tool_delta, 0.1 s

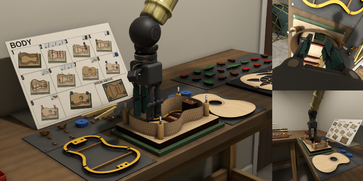R 15 467 1160, 0 100 0, -66 0 75, 41. Base. Camera 1437, -1 33 94, 100 4 0

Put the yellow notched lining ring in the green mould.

R513505473500500486507 B500500500
